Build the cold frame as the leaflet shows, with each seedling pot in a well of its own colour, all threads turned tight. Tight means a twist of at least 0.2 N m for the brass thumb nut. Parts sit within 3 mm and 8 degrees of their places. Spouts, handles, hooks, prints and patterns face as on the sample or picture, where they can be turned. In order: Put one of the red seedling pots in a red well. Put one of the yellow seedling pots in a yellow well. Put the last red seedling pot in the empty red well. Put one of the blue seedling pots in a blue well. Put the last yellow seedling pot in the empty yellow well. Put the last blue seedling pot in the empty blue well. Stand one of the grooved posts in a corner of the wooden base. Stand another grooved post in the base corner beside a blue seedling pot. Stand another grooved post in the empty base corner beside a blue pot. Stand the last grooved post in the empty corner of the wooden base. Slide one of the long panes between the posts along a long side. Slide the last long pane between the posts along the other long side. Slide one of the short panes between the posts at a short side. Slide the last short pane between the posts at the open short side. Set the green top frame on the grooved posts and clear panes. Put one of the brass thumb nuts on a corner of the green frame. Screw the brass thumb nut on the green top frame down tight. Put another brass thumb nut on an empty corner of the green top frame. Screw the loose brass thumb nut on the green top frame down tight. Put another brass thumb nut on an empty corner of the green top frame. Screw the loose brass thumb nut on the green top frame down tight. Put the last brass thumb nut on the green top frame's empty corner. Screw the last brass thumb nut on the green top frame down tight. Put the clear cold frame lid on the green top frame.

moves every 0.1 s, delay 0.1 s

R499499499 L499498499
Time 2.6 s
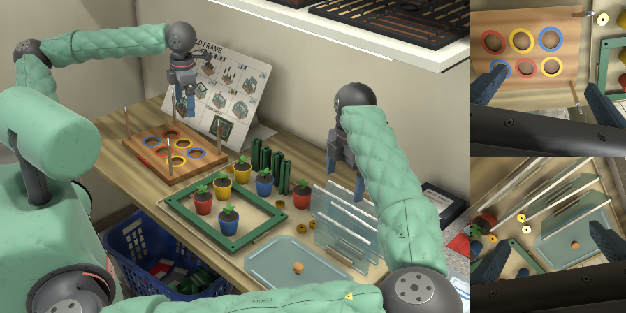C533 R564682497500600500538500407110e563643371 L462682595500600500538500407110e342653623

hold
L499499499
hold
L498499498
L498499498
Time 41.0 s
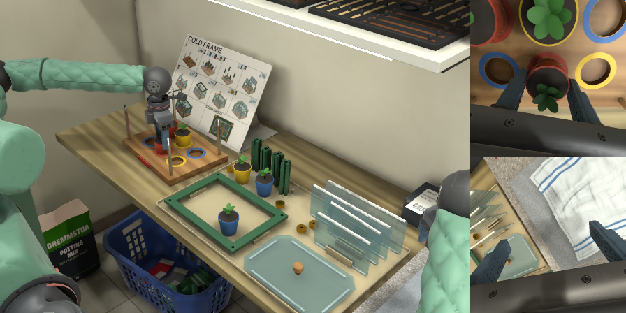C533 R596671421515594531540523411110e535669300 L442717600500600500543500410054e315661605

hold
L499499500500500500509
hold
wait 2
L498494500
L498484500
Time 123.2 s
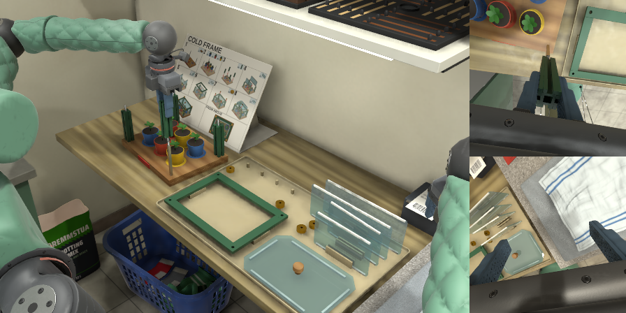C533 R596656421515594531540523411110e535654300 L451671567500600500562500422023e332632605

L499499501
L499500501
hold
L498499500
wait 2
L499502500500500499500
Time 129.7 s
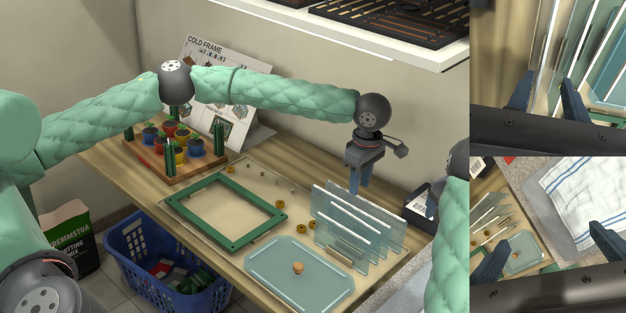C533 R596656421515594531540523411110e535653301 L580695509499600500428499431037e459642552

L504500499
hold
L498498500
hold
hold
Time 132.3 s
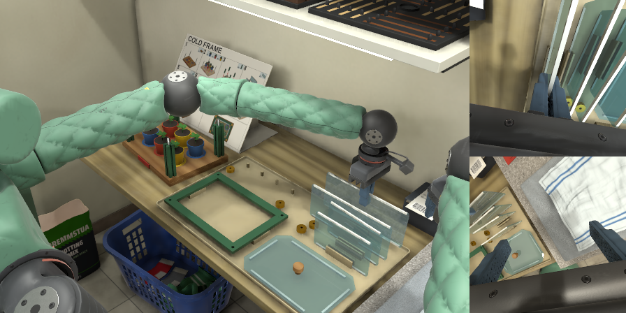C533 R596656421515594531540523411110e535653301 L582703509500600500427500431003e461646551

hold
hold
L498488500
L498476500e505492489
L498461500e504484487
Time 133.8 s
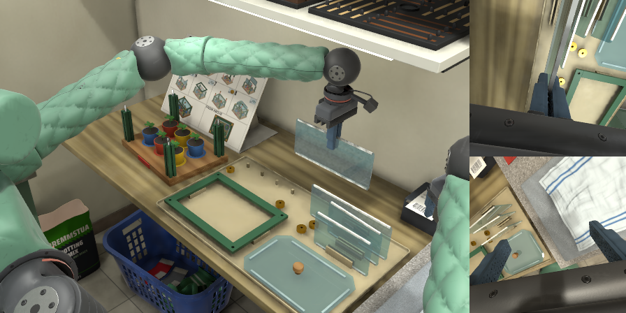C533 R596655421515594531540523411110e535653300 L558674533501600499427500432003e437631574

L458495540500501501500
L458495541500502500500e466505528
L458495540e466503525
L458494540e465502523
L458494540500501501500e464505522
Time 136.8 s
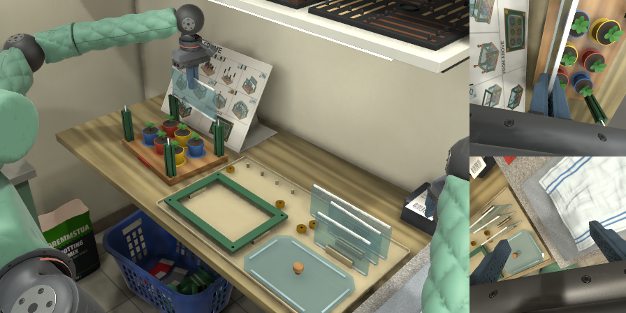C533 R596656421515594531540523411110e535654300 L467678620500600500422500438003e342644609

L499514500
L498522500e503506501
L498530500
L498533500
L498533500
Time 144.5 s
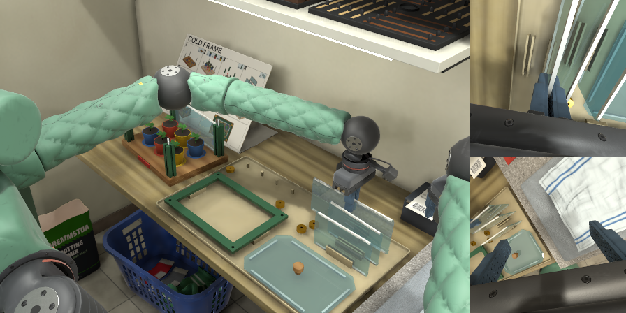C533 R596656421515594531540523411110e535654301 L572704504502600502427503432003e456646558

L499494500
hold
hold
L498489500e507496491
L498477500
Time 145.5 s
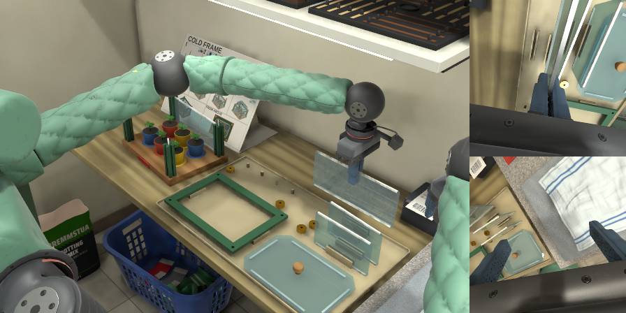C533 R596656421515594531540523411110e535654301 L571681505502600502427503432003e454633557

L466481522e480495523
L457490528e473499531
L452493530e469500533
L452495530500501501500e466502533
L451495530e465503532
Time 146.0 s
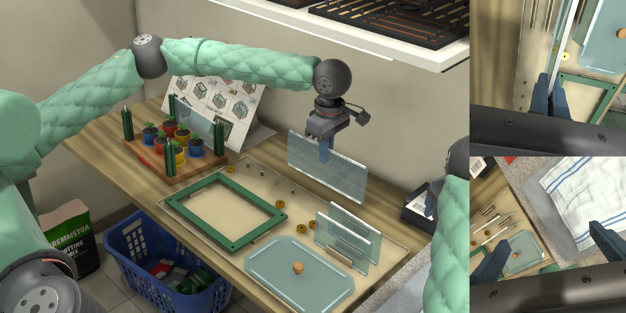C533 R596656422515594531540523411110e535654301 L550675519502600502427503432003e435630575

L452495528499501501500e465505530
L452495529499501501500e464504528
L452495530e462504527
L452495531500501501500e461504525
L452496530e461505523
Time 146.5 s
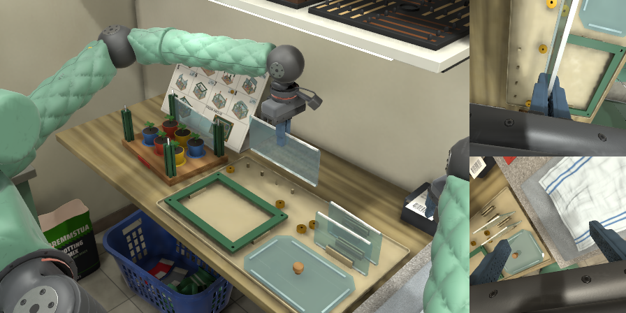C533 R596656421515594531540523411110e535653300 L523673535502600501425502433003e412630591

L452496530500501501500e459506522
L452495530e458506520
L452495530499501501500e457508519
L452495530e456507517
L451495531500501500500e455507515
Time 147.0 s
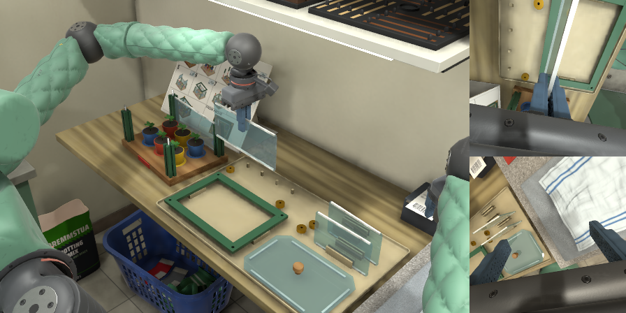C533 R596655421515594531540523411110e535654300 L500671549501600500425501434003e385632602

L452494530500501500500e455508513
L452494529500501501500e455507511
L452495530e455508509
L452495530500501501500e453510508
L453495530e454511506
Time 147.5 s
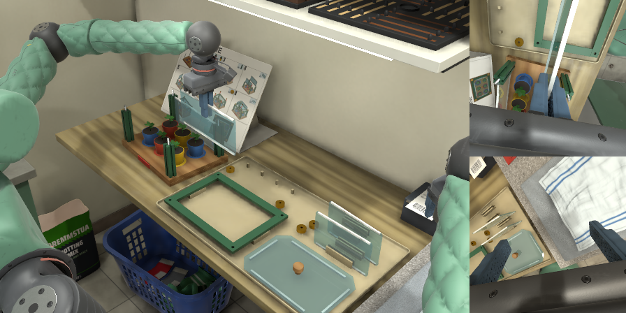C533 R596656421515594531540523411110e535654300 L476669565501600501423501436003e358636607

L452495530499501500500e453512504
L451496530e451512502
L451496530500501501500e453512500
L453495529e456511498
L453495530500501500500e455512496
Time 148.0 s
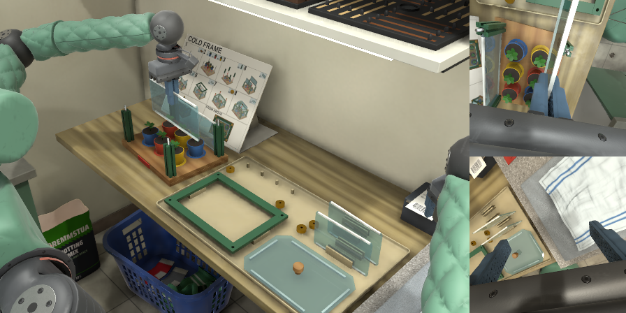C533 R596656421515594531540523411110e535654300 L451668580500600500422500437003e330641607

L454496529500501500500e457510494
L455499528
L466509521
L478519513
L490522506
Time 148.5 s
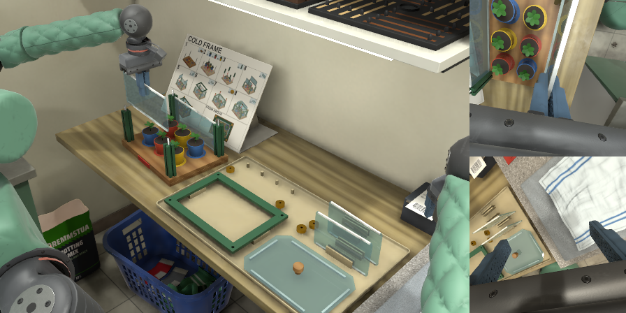C533 R596655421515594531540523411110e535654300 L432671592500600500422500438003e310648604

L496519502
L499511499
L499503499
hold
hold
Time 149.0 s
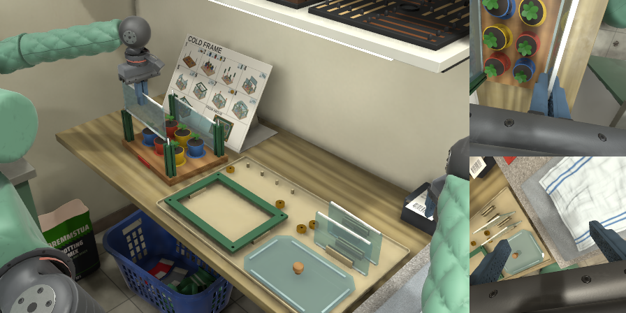C533 R596656421515594531540523411110e535654300 L431677592500600500422500438003e308650603

L500502501
L500507501
L500511501
L499515500
L499522500
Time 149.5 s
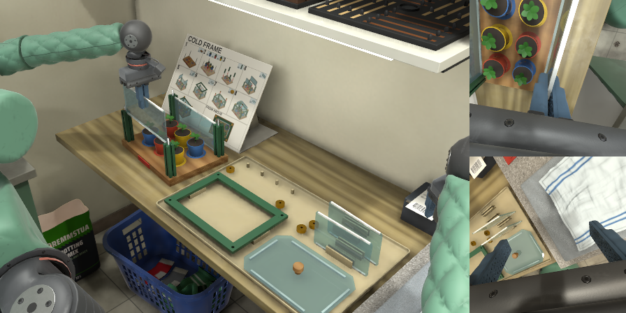C533 R596656421515594531540523411110e535654300 L431682592500600500422500438003e308652603

L498529500e500505500
L498533500e500506500
L499534500
L499532500
L499530500
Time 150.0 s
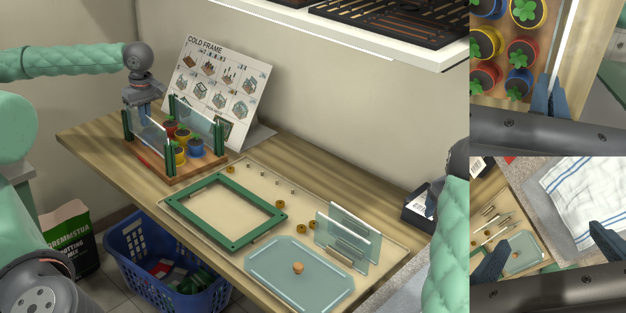C533 R596656421515594531540523411110e535654301 L431700593500600500422500438003e306656603

L499523500
L498515499
L498506499
L499501500
L499500500
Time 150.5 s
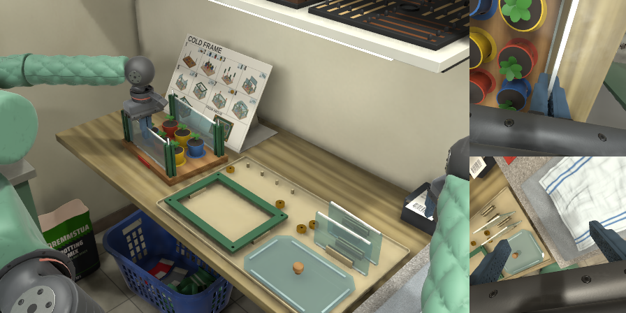C533 R596656421515594531540523411110e535654301 L431706593500600500422500438003e305658603

hold
L499499500
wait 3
L499499500500500500517
hold
hold
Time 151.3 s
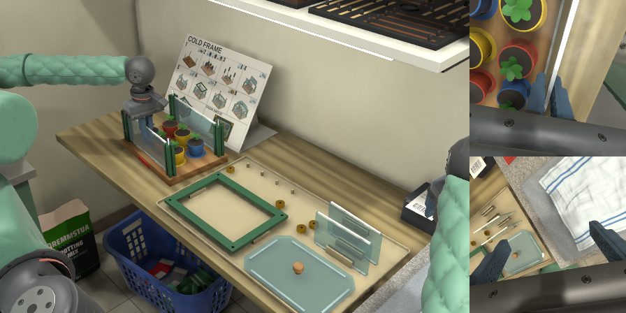C533 R596656421515594531540523411110e535654301 L432706593500600500422500438020e306658603

hold
hold
L498492500
L499483500
L501472498
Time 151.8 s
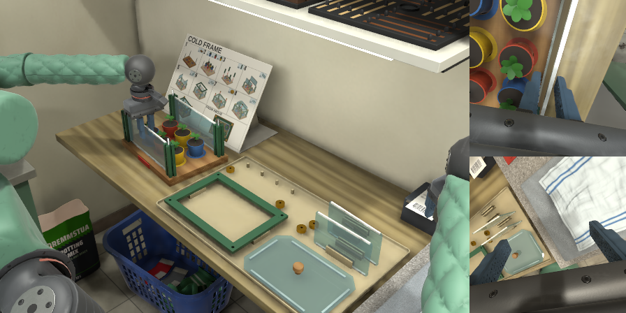C533 R596656421515594531540523411110e535654301 L431703593500600500422500438020e306658603

L505464495
L516464487
L528472479e540483509
L537481472e548483510
L542487468e554486510
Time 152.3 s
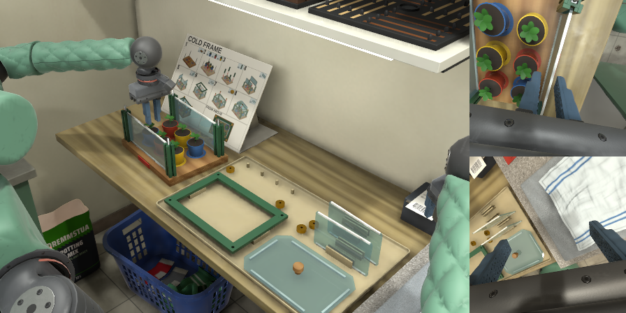C533 R596656421515594531540523411110e535654301 L445687583500600500422500438020e320651606

L542493468500500499500e554490508
L543496468e557488505
L542498468
L542499468
L542500468
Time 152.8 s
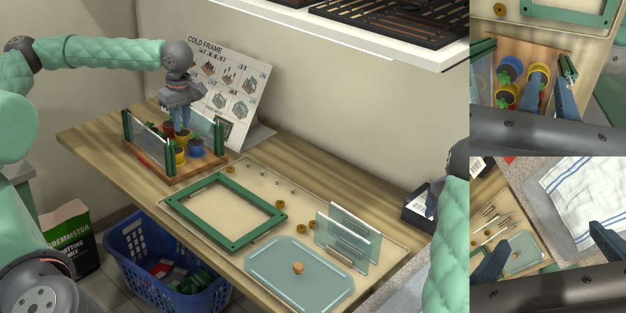C533 R596656421515594531540523411110e535654301 L466686568500600500422500438020e347645609

L542500468501500499500e558493496
L543500468e556491494
L543499468e558493491
L542500468500499499500e557496489
L543500467e557497487
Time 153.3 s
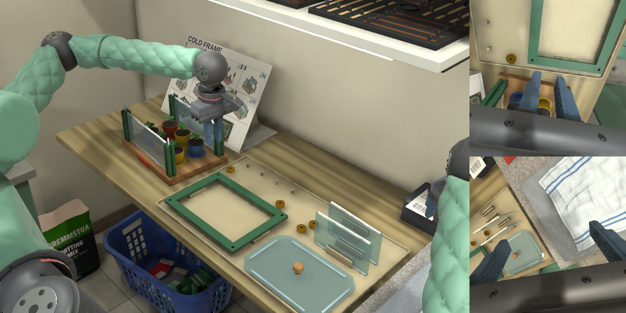C533 R596656421515594531540523411110e535654301 L492687550501600501422501437020e376641606

L543500468e556498485
L541499469e554499483
L542499467500500499500e555499480
L543500467e555499477
L542500468e552500476
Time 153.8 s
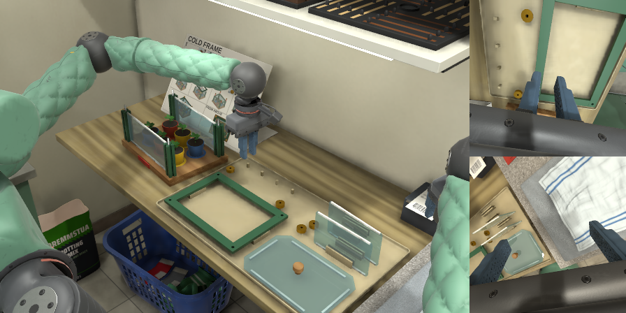C533 R596656421515594531540523411110e535654301 L513687535501600501422502437020e403638597

L543499468501500498500e552500473
L543499468e551501471
L543500467e550501469
L541500468
L541500468
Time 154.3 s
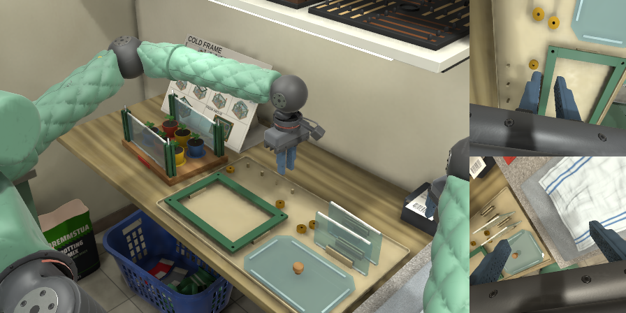C533 R596656421515594531540523411110e535654301 L537688518502600502422503437020e427637583

L542501469e546504463
L542501469
L542502469
L542504468
L539507470501499498500e539509457
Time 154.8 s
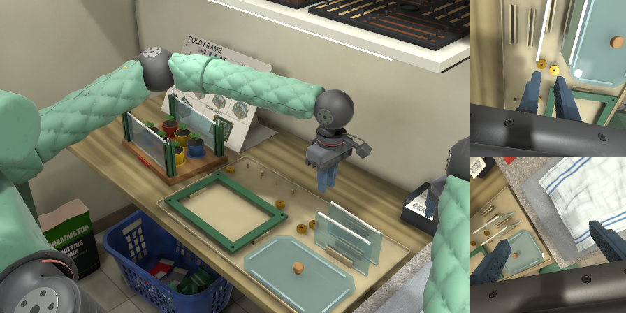C533 R596656421515594531540523411110e535654301 L560690501502600502422503437020e449639564

L536510473e535509458
L526512480500500499500e528511466
L515513489
L505508496
hold
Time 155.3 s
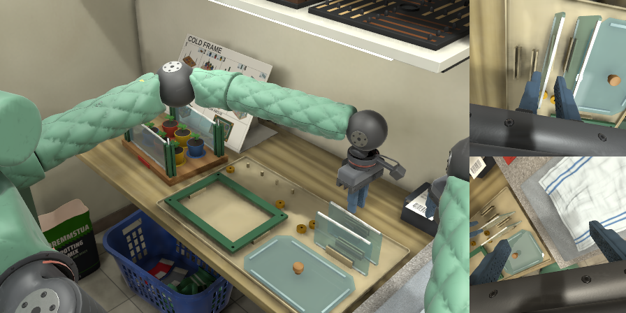C533 R596656421515594531540523411110e536654301 L573696492503600502423504436020e459642552

hold
hold
hold
hold
L499507501
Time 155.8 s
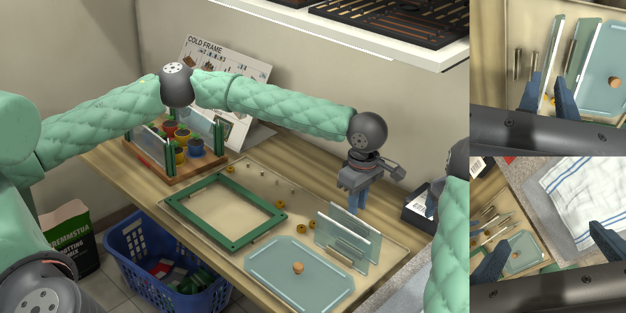C533 R596656421515594531540523411110e535654301 L573696492503600502423504437020e459642552

L499515502
L499524502
L500527502
L500525501
L499516500501501499500e507511493
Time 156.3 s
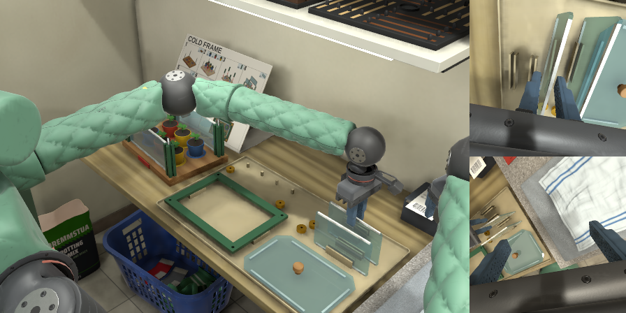C533 R596656421515594531540523411110e536654301 L574708493503600502423504437020e460649553

L498507500
L498501500500500500500
hold
hold
L499498500500500499480
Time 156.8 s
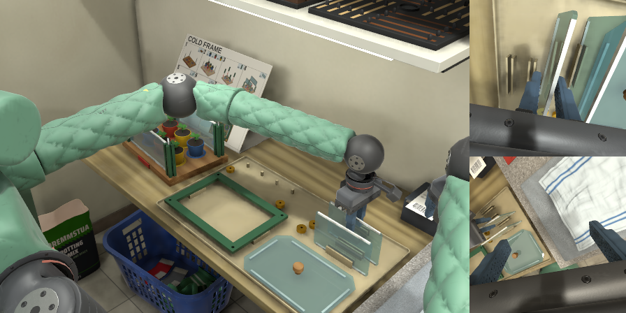C533 R596656421515594531540523411110e535654301 L573710493503600503423504437020e460649553

hold
L498498500500500500500
L498498500
L498497500
L499490500
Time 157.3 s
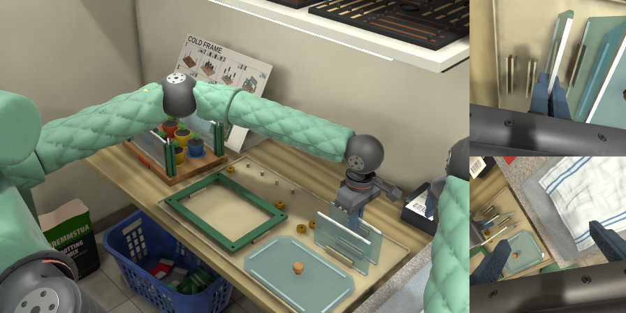C533 R596656421515594531540523411110e535654301 L573710493503600503423504437003e460649553

L499481500
L498474500
L498468501e504488491
L496458503e502483492
L493450506e498478495
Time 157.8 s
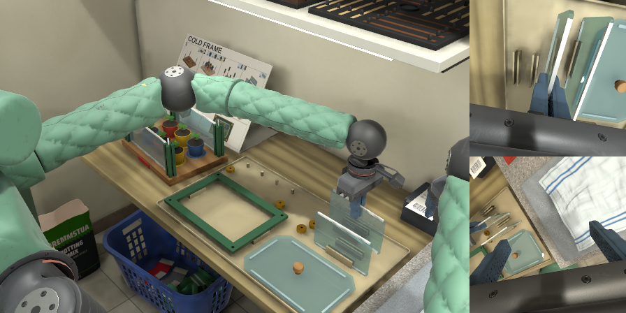C533 R596656421515594531540523411110e535654301 L573697493503600503423504437003e459642553

L485447513500499500500
L478452520
L471460527500497500500
L466467533500495500500e475487525
L462477537499491501500e472490528
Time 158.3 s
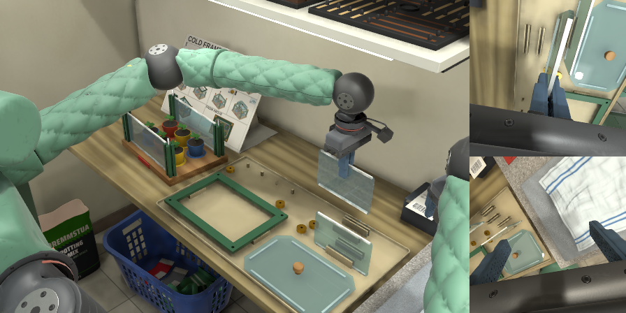C533 R596656421515594531540523411110e536654301 L561674505504600503425505434003e447631563

L460484538499489501500e469495530
L458490539500487501500e467499531
L457495540500486501500e466500530
L457497541500485501500e464502530
L458498540499485501500e464504528
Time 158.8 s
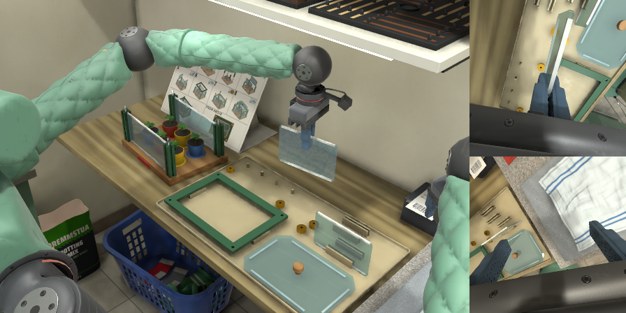C533 R596656421515594531540523411110e535654301 L540670525502600503443504418003e426628581

L458498540499485501500e464505526
L458499540500485500500e461504525
L458499539500485500500e462504522
L458498540500485501500e461505521
L458498540499485501500e460506520
